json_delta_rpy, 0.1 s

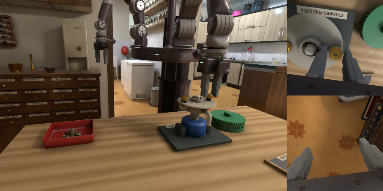R 321 -260 226, 0 0 -100, 0 100 0, 94. L 316 484 165, 0 0 -100, -87 50 0, 33. Base. Camera 870 716 305, -67 -69 -27, -72 69 3

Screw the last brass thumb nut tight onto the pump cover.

{"left": {"position": {"x": 0.4, "y": -0.5, "z": -0.1}, "rotation": {"roll": 0.0, "pitch": 0.1, "yaw": 11.8}}}
